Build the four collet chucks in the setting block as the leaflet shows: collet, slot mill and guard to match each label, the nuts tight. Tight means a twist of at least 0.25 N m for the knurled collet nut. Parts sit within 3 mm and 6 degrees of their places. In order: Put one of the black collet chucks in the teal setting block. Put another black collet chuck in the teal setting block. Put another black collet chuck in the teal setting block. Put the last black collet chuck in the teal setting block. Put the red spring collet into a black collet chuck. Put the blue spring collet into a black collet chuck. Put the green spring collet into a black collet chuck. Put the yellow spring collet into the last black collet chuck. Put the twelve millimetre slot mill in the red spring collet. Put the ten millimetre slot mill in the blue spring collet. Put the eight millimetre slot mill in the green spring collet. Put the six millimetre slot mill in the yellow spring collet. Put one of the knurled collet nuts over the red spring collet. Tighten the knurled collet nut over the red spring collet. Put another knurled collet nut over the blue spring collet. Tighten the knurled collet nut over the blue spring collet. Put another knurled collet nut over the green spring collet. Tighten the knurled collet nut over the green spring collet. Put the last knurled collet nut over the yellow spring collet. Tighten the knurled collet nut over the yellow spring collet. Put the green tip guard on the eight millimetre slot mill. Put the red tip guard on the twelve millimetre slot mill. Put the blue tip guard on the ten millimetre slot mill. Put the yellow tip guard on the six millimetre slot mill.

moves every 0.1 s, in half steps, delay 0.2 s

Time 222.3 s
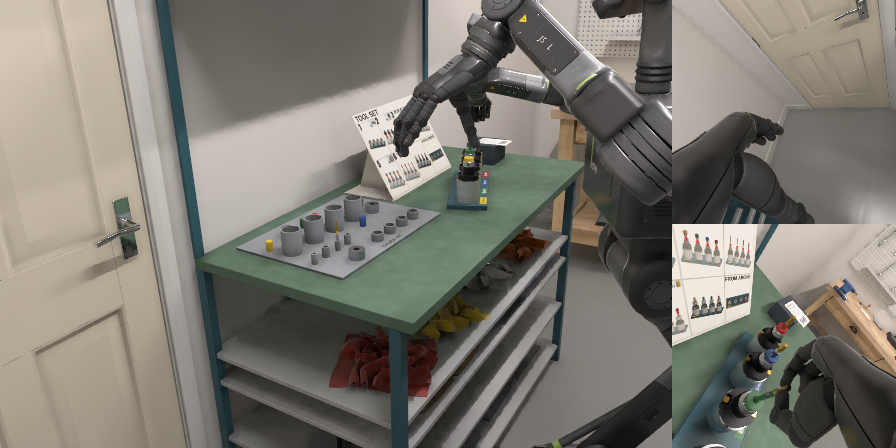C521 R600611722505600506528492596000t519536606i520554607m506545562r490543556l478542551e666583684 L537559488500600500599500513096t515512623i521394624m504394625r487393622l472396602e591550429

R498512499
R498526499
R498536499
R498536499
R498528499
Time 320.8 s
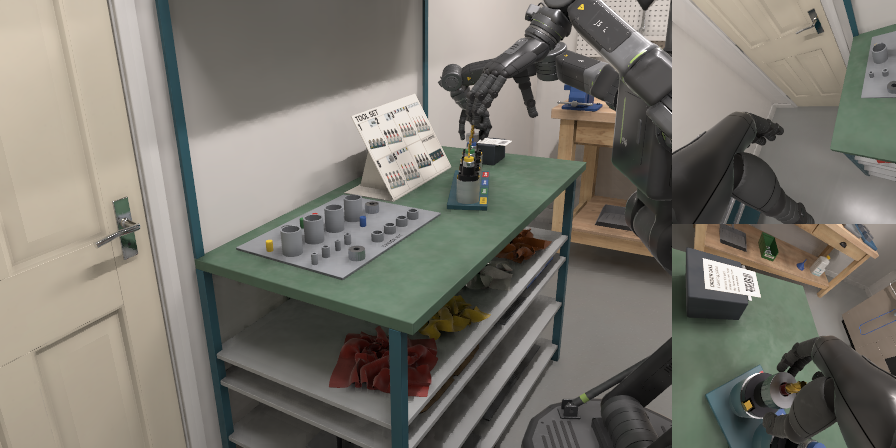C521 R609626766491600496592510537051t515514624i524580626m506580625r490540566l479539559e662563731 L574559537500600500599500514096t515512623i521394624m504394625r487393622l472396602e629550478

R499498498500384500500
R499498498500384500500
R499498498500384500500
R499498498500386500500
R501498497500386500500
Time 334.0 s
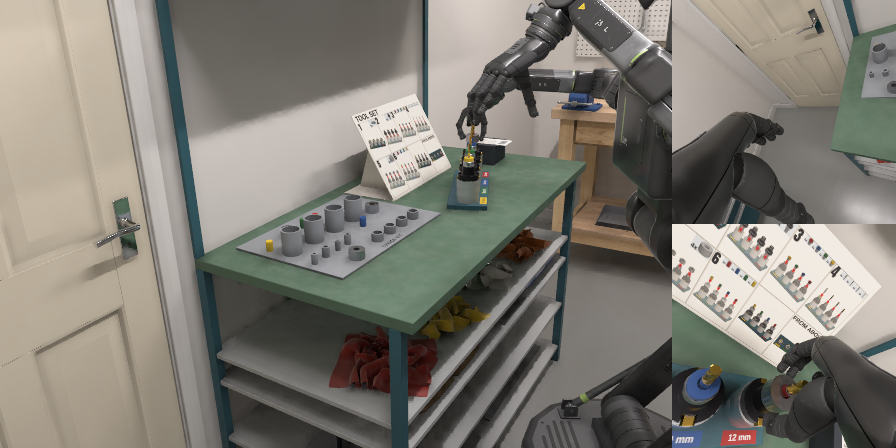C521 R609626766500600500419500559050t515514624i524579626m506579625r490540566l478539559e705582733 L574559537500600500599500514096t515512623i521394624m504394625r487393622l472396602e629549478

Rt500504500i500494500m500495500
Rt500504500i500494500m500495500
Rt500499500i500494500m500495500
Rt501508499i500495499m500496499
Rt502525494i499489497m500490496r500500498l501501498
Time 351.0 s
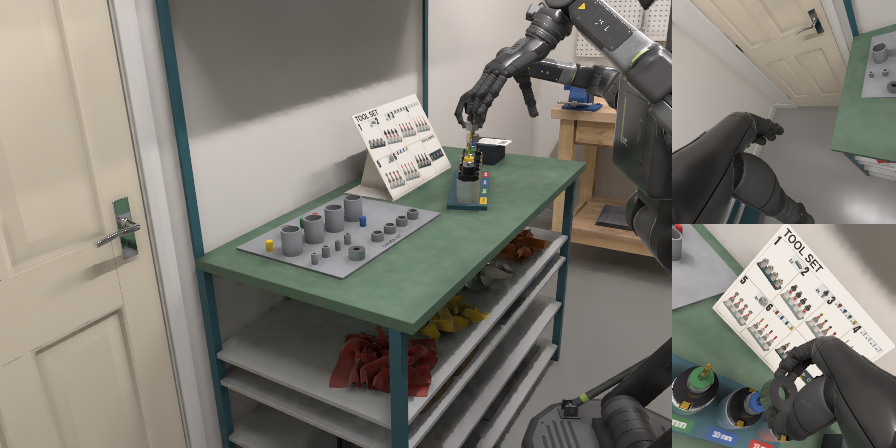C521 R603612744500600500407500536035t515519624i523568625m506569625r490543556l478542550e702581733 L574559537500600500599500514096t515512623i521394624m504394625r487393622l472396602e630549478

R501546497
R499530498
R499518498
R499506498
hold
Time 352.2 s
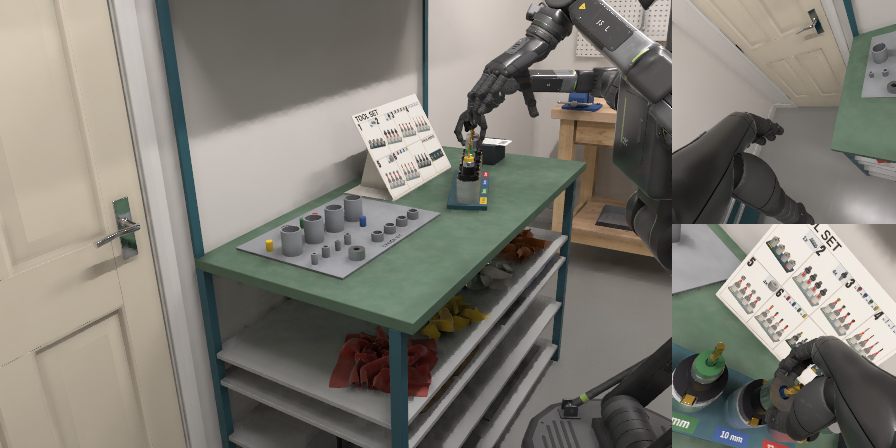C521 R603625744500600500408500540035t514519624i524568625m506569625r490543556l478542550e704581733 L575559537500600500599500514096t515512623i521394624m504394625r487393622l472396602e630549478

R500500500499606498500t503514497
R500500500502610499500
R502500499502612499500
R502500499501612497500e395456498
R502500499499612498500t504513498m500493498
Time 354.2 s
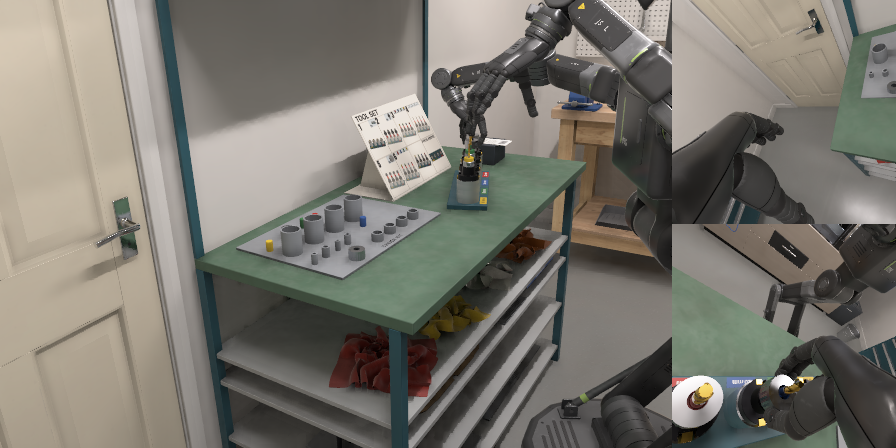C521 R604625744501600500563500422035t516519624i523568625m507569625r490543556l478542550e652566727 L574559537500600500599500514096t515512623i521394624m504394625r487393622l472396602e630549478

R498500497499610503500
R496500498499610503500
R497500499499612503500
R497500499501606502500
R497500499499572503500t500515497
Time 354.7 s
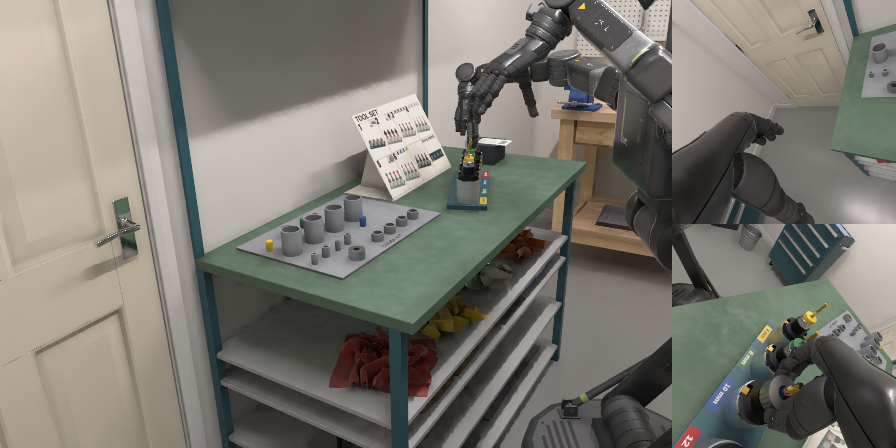C521 R604625743501600500464501407035t516519624i523568625m507569625r490543556l478542550e680571735 L574559537500600500599500514096t515512623i521394624m504394625r487393622l472396602e630549478

R498500497499534503500
R496500498501508502500
hold
hold
R499500498500492500500t501508499i500496499m500497499
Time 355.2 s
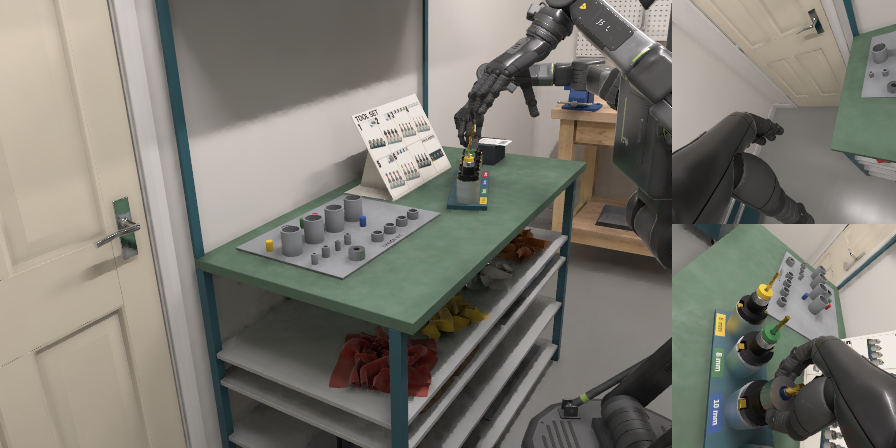C521 R604626743500600499428500430035t514518624i523567625m507569625r490543556l478542550e689575735 L575559537500600500599500514096t515512623i521394624m504394625r487393622l472396602e630549478

R499500498500480500500t500501500i500499500m500499500
R500500500502446499500t500499500i500501500m500501500
R500500500502410499500t499499500i500502500m500502500e405462492
R497500499500390500500t499498500i500502500m500503500
R497498499500386500500t499498500i500502500m500503500
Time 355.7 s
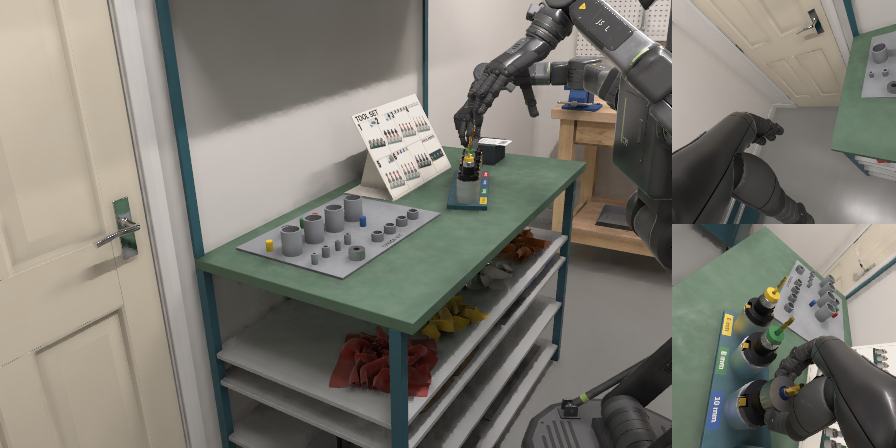C521 R604625743500600500440500420037t515517624i523569625m507570625r490543556l478542550e685573735 L575559537500600500599500514096t515512623i521394624m504394625r487393622l472396602e630549478

R499500498500388500500t500494500i500509500m500509500r500499502l500499501e387482468
R501496497500386500500t501497500i500510500r500498506l501498505
R501494497502388499500t501499500i500507500r500498504l500498504
R502496496502388499500t501501500i500502500r500497504l501498505
R502498499502386499500r500498504l500500503
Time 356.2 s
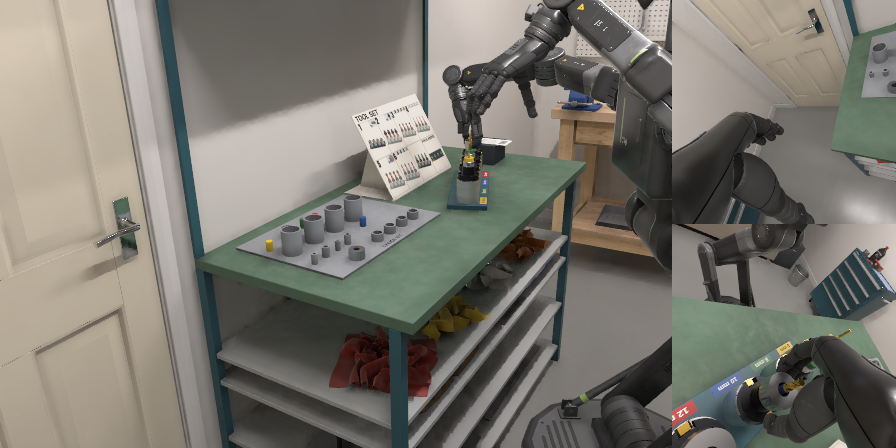C521 R603626744499600499541500409052t514512624i523579625m507579625r490542559l478540553e653566728 L574559537500600500599500514096t515512623i521394624m504394625r487393622l472396602e630549478

R502498499502386499500t500501500l500500503
R502496499502388499500l500500502e497474495
R503496501502388499500r500500502
R503496501502388499500l501500501
R502498499502386499500r500501501l501500501
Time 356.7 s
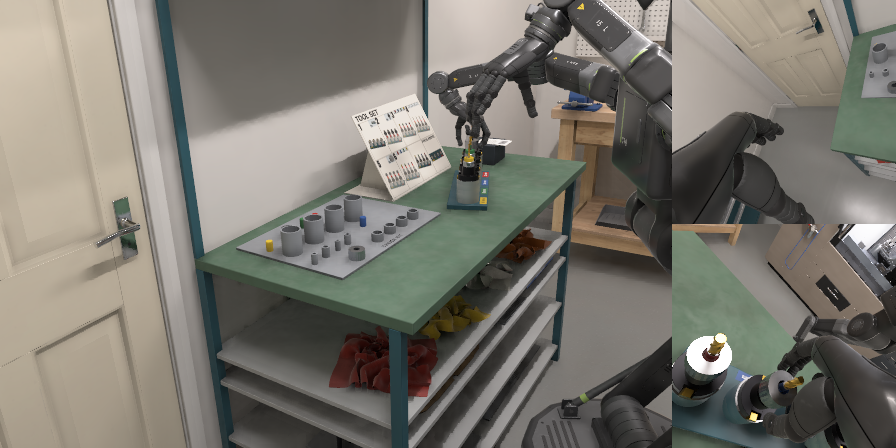C521 R603626744499600500596501473052t515514624i523580625m507580625r490539564l478540558e649563725 L574559537500600500599500514096t515512623i521394624m504394625r487393622l472396602e630549478

R502496499500388500500r500501501
R502498499500388500500e563490522
R502498499500388500500e575510526
R501498497500388500500e586538529
R502498499500388500500
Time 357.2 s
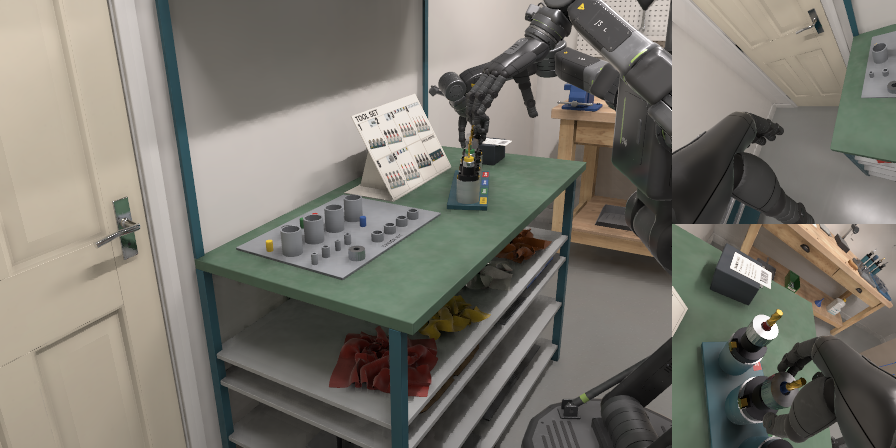C521 R603626744500600500570500572052t515514624i523580625m507580625r490540566l479539559e663560731 L574559537500600500599500514096t515512623i521394624m504394625r487393622l472396602e630549478

R502498499500388500500
R502496499501388502500
R502498499501388502500
R502498499500388500500
R500498500500388500500
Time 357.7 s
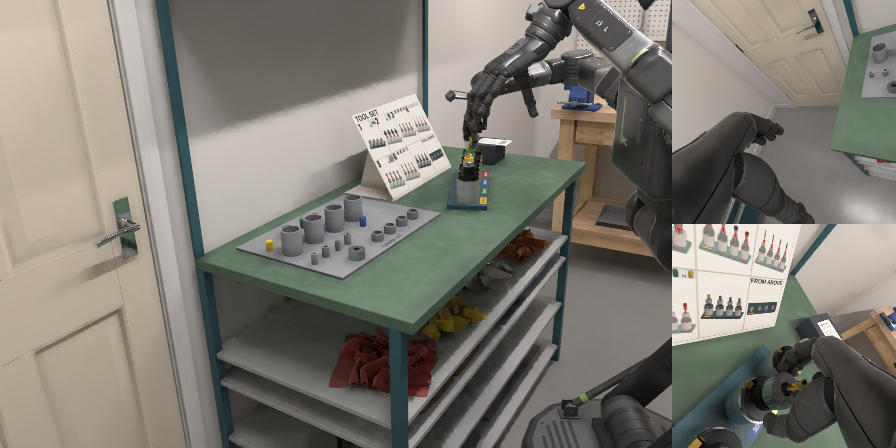C521 R604626744500600500480500598052t515514624i523580625m507580625r490540566l479539559e689574735 L574559537500600500599500514096t515512623i521394624m504394625r487393622l472396602e630549478

R500498500500392500500e574534488
R501500502499400503500e550508490
R499498503499430503500
R498498501499466503500
R497498499
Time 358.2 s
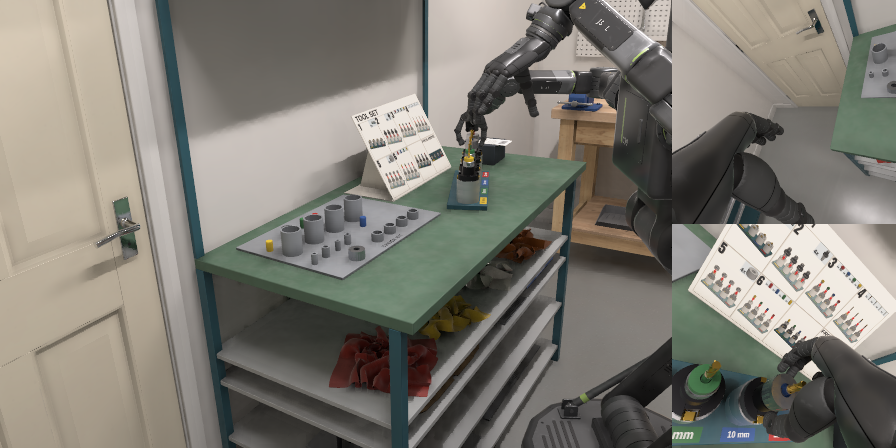C521 R604625744501600501413500550052t515514624i523580625m507580625r490540566l479539559e703581733 L575559537500600500599500514096t515512623i521394624m504394625r487393622l472396602e630549478

hold
hold
hold
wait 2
R501500497
hold
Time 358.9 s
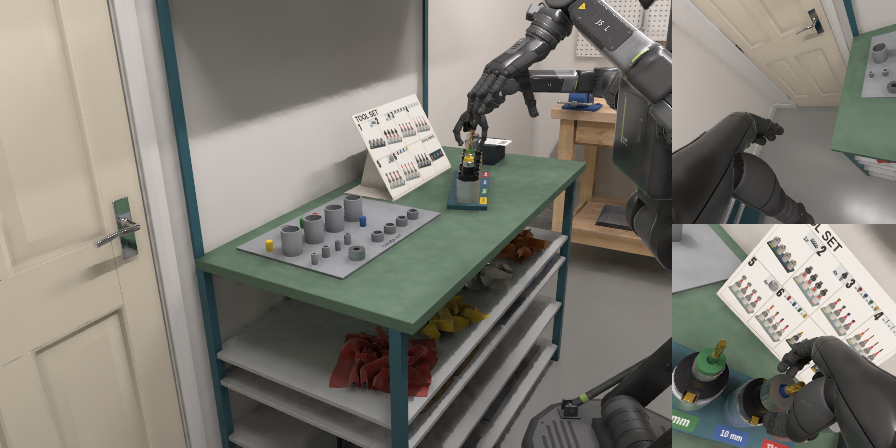C521 R604625744500600500407499537052t515514624i523580625m507580625r490540566l479539559e705581733 L574559537500600500599500514096t515512623i521394624m504394625r487393622l472396602e630549478

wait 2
Rt500504500i501496500m500496500
Rt500505500i501495500m500495500
Rt500505500i500495500m500495500
Rt500504500i500495500m500495500
Rt500504500i500495500m500495500
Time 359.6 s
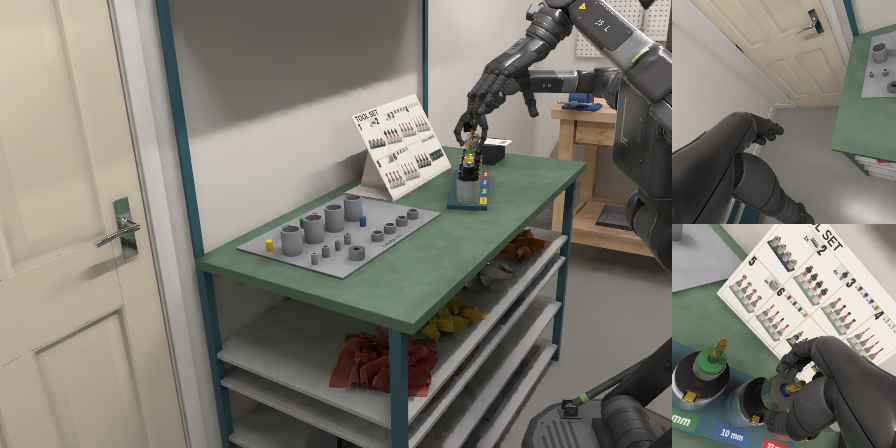C521 R604626744500600500407500537044t515517624i524576625m507576625r490540566l479539559e705581733 L574559537500600500599500514096t515512623i521394624m504394625r487393622l472396602e630549478

Rt500504500i500495500m500495500
Rt500501500i500499500m500499500
Rt501506499i499498500m500497499r500500499
Rt501512498i499495499m499495498r500500497l500500497
Rt501515497i499493499m499493498
R499498498500510500500i499493498r500500497
R499498498499544498500t501515497i499492498m500492498r500500497l501501498
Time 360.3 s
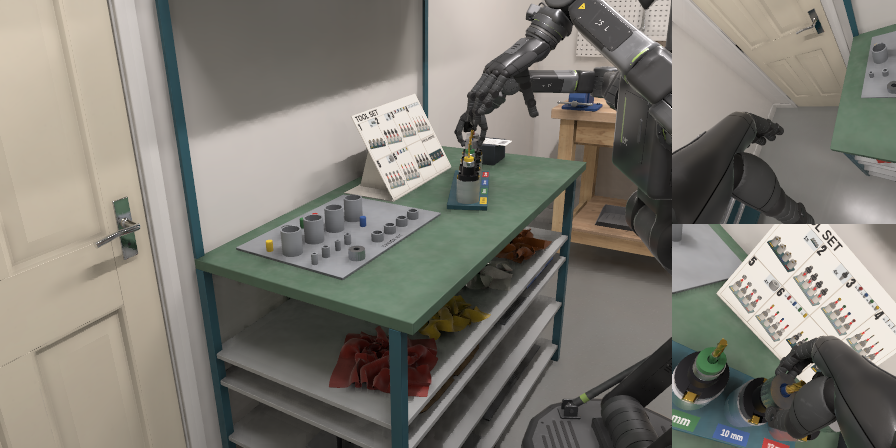C521 R604626744500600500407500537036t515521624i524572626m506572625r490540565l479539559e705581733 L574559537500600500599500514096t515512623i521394624m504394625r487393622l472396602e630549478

R499498498499576498500l501501498
R499498498500598500500r500500497l500501498
R499498498500610500500r500500497l500500498
R499498498500614500500
R499498498502614499500r499501498l500501498
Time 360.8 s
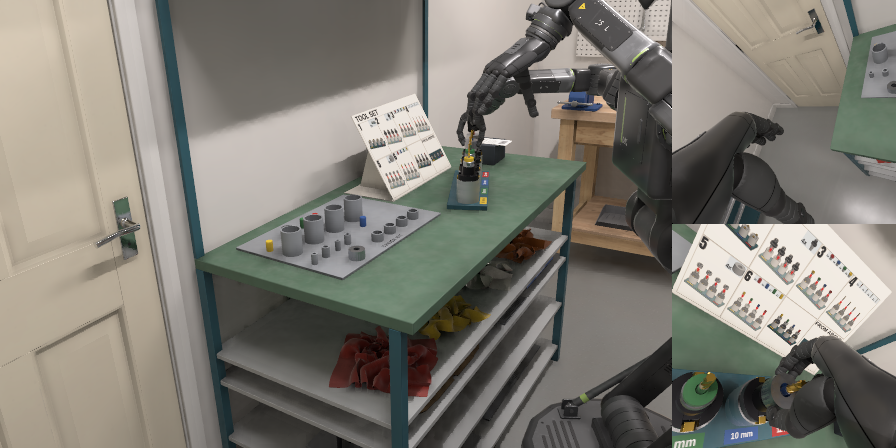C521 R604626744500600500431500572035t514522624i524572625m506572625r491540560l479540555e700578734 L574559537500600500599500514096t515512623i521394624m504394625r487393622l472396602e630549478

R499498498502616499500e390462496
R499498498499616498500
R501498497499614498500r500501499l500501499
R501498497500614500500e409480478
R501498497500614500500
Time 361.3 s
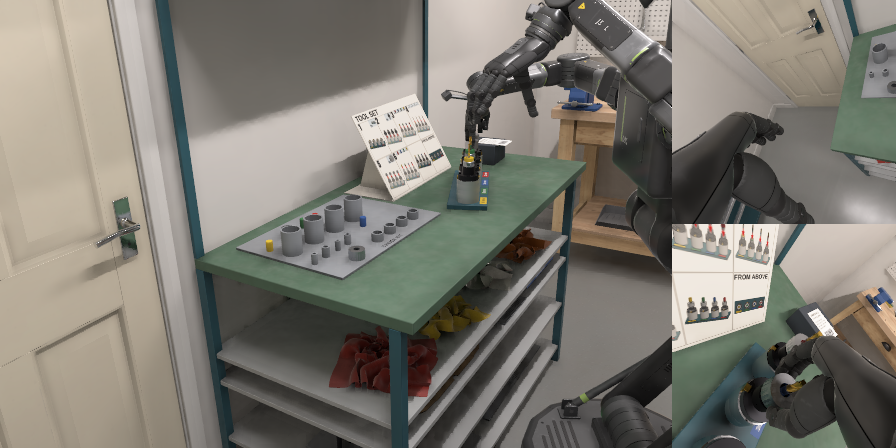C521 R604626744499600500523500597035t514522624i524571625m506572625r490541558l478542552e675570734 L574559537500600500599500514096t515512623i521394624m504394625r487393622l472396602e630548478

R501498497500614500500t502514497m500492498r500501499e428478474
R501500497499612498500e436472472
R501498497500614500500e446474473
R501498497500614500500e455488477
R501498497500614500500e468500484
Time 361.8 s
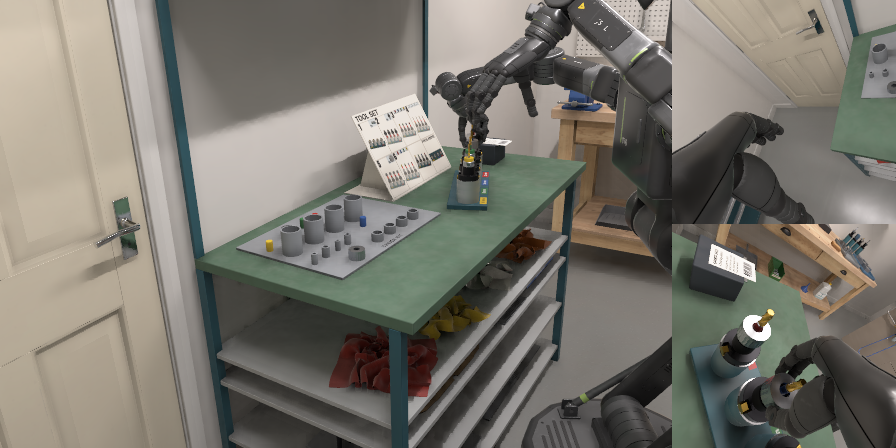C521 R604626744500600500594500535035t515522624i524572625m506572625r490542556l478542551e655565729 L574559537500600500599500514096t515512623i521394624m504394625r487393622l472396602e630549478

R501498497500612500500
R501498497501614502500
R501498497499614503500
R501498497499612503500e544506521
R501500497500614500500
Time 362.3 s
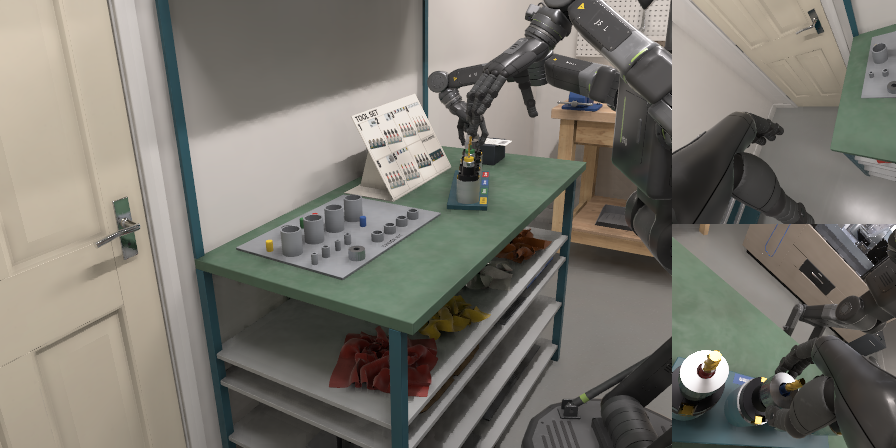C521 R604626744501600501580500441035t516522624i524572625m506571625r490542556l478542551e649565726 L574559537500600500599500514096t515512623i521394624m504394625r487393622l472396602e630549478

R499498498500614500500
R499498498500614500500
R501498497501614502500t500515497r500501500
R501500497501614502500
R499500498499610503500
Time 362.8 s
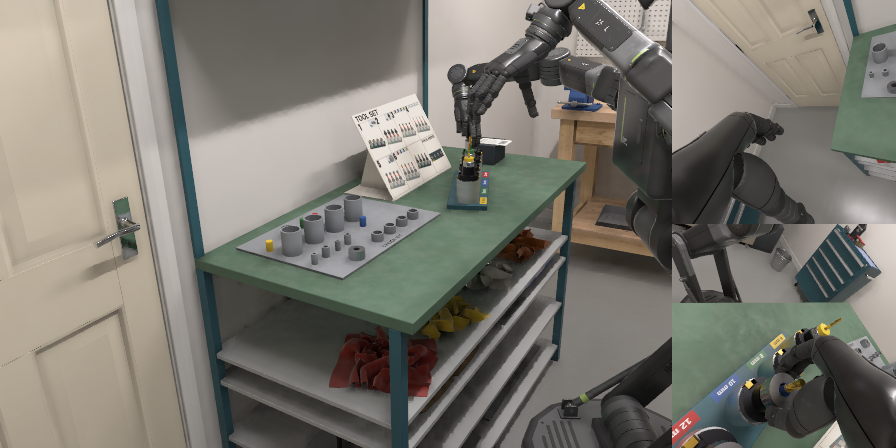C521 R604626744501600500495500400035t516521624i524571625m506571625r490542556l478542551e666567732 L574559537500600500599500514096t515512623i521394624m504394625r487393622l472396602e630549478

R499498498499580503500
R499498498498538501500
hold
R496498498500500500500
hold
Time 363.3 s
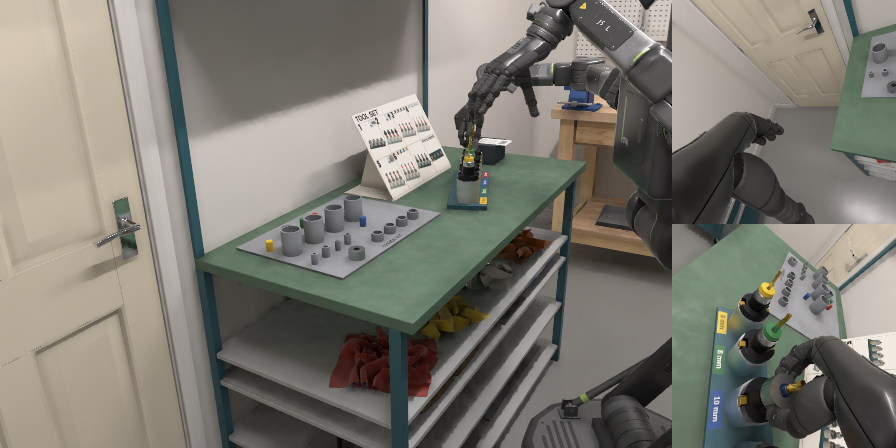C521 R604626744500600500429500430035t514521624i524571625m506571625r490543556l478542551e689574735 L575559537500600500599500514096t515512623i521394624m504394625r487393622l472396602e630549478

R499498498500498500500t501509498i499495499m500496498
R499498498500492500500t500502500i500499500m500499500
R499500498502472499500t500499500i500501500m500501500
R499500498502434499500t500499500i500502500m500502500
R499500498502404499500t499498500i500502500m500502500e394462492
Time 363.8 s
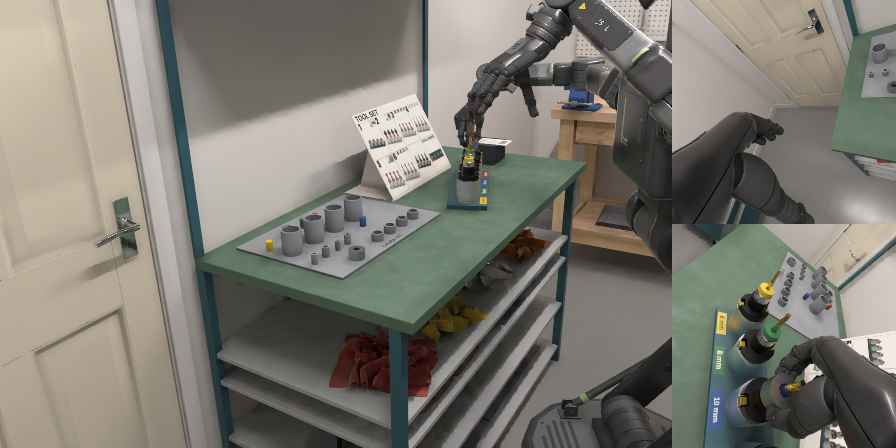C521 R604626744500600500430500429036t515520624i524571625m506571625r490543556l478542551e689574735 L574559537500600500599500514096t515512623i521394624m504394625r487393622l472396602e630549478

R499498498500388500500t499498500i500503500m500502500
R497496499500388500500t500493500i500507500m500507500r500499502l500499502
R500498496499386498500t501495500i500505500r500497504l500499503
R500496496501386497500r500498506l501498505
R501496497501388497500i500501500r500500504l500499503e421490467
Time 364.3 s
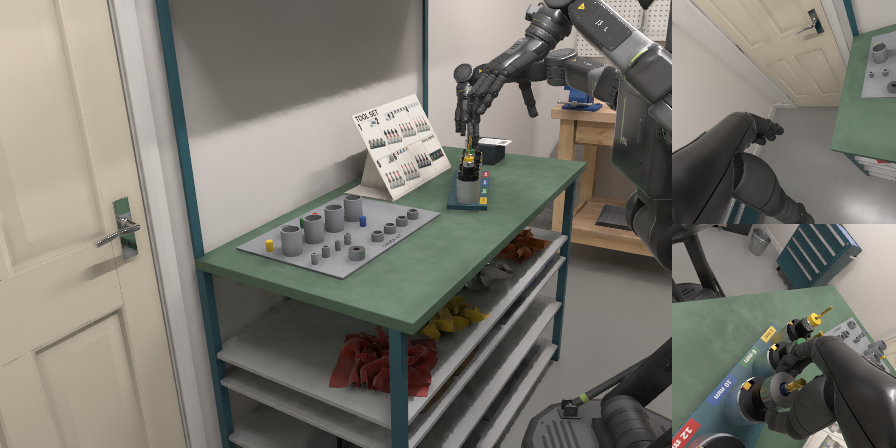C521 R604626744499600500498500400044t514517625i524576625m506576626r490543557l478542552e666568732 L574559537500600500599500514096t515512623i521394624m504394625r487393622l472396602e630549478

R501496497502388499500r500500503
R502498499502388499500r500500502l500500502
R503498498502386499500r500500502e486480492
R502496499502386499500t500501500r500500502
R502496499502386499500r500500502l500500501
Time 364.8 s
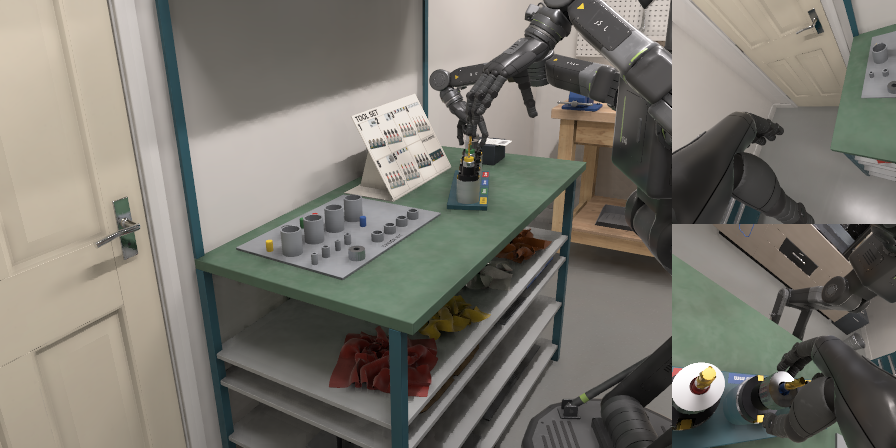C521 R603626744499600500582501442052t515513625i524579625m506580625r490541563l478540557e649565726 L574559537500600500599500514096t515512623i521394624m504394625r487393622l472396602e630549478

R502496499500386500500e532478512
R502498499500388500500l500499501
R502498499500388500500l501499501
R502498499502388499500
R501498497500388500500
